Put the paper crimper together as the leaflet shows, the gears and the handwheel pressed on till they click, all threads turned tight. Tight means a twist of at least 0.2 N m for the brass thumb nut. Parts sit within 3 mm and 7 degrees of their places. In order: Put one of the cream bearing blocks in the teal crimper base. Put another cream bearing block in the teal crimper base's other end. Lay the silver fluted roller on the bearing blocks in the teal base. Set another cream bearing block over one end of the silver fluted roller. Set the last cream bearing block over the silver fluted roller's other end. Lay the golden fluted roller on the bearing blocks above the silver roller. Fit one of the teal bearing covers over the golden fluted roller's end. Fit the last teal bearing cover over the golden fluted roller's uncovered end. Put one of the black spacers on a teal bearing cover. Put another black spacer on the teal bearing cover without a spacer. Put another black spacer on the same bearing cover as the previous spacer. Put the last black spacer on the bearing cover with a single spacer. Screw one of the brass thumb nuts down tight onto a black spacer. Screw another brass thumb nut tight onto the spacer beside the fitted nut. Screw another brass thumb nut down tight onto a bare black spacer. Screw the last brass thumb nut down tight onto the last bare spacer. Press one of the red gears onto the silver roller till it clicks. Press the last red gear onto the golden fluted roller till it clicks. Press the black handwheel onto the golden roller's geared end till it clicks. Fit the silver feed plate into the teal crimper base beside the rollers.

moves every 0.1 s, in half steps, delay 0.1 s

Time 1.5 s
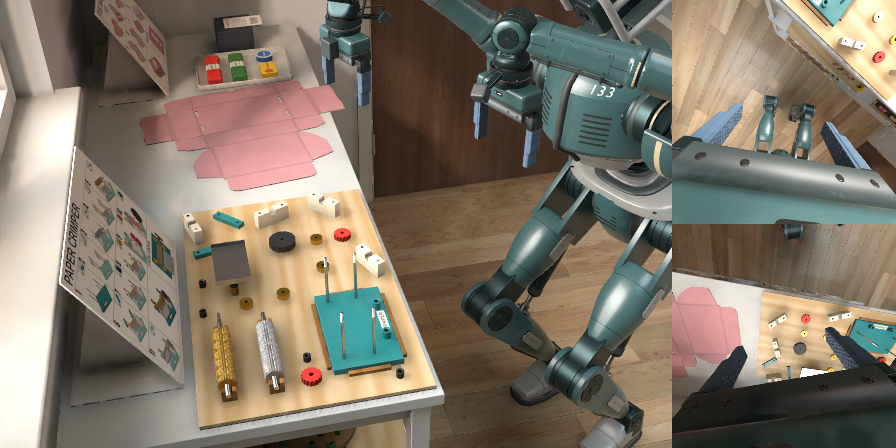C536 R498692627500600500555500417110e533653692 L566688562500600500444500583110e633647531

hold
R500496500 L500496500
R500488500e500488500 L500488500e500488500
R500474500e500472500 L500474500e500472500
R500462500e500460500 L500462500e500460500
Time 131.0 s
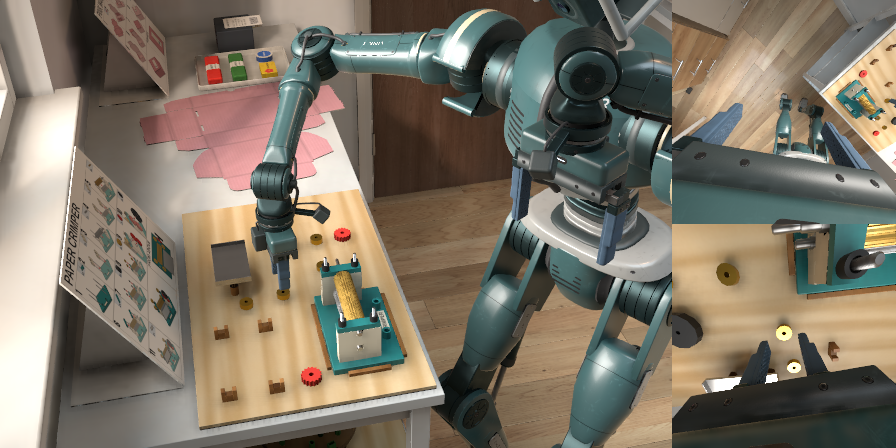C536 R465752556499600500531500405040e485667622 L561648446500600500434500575110e632615437

hold
hold
R500520500
R500540500500498500500
R500548500
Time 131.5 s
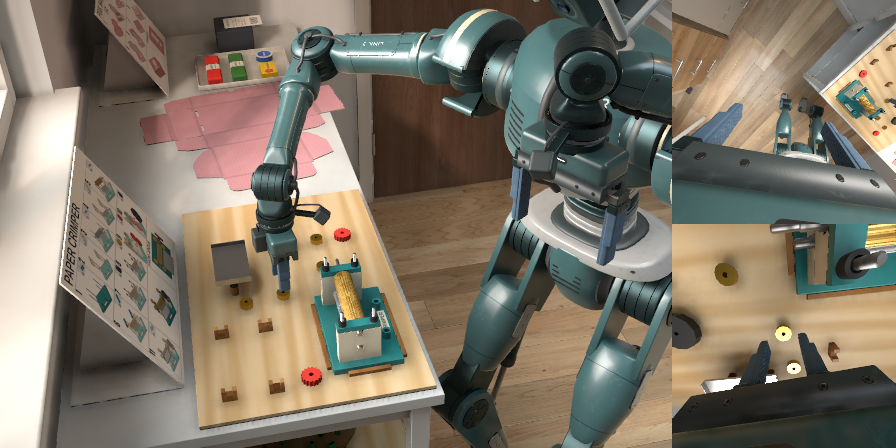C536 R465754556499600500531500405040e485668622 L561648446500600500434500575110e632615437

R500540500
R502526500
hold
R500502500
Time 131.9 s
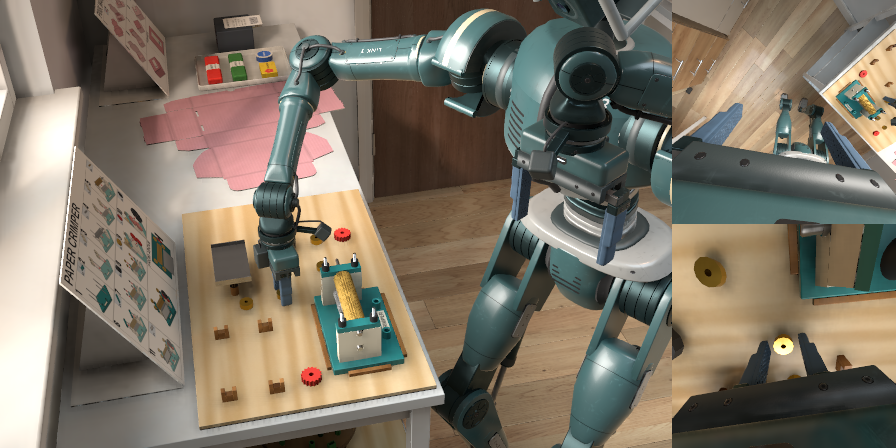C536 R465762556499600500532500405040e484671619 L561648446500600500434500575110e632615437

R500500500500500500474
hold
hold
hold
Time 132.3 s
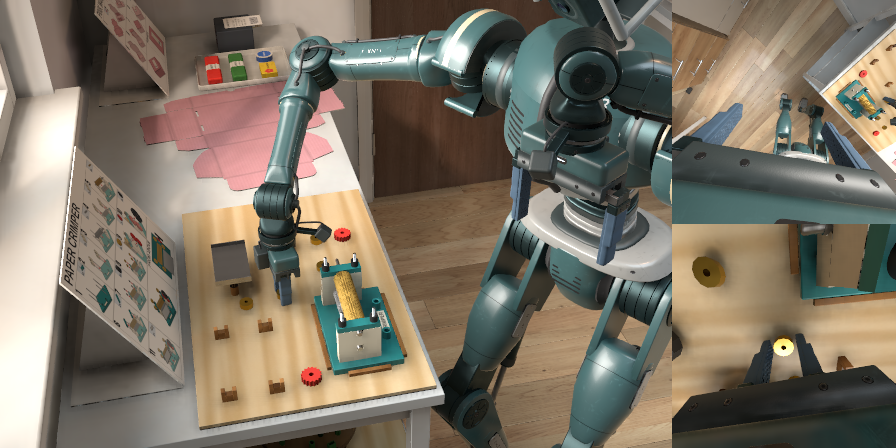C536 R465762556499600500532500405028e484671619 L561648446500600500434500575110e632615437

hold
hold
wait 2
R500470500500490500500
R502436500500474500500
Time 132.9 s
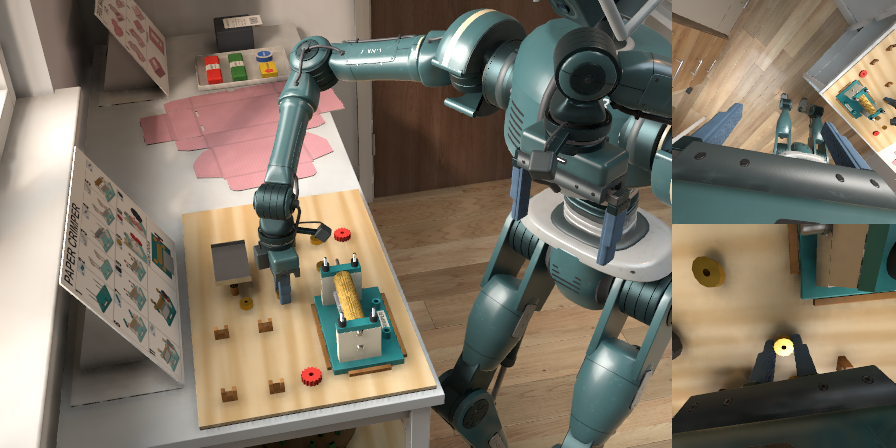C536 R465762556499600500533500406024e484671619 L561648446500600500434500575110e632615437

R510402497500452500500
R519384490500434500500
R541382484502426500500
R562398475502426500500
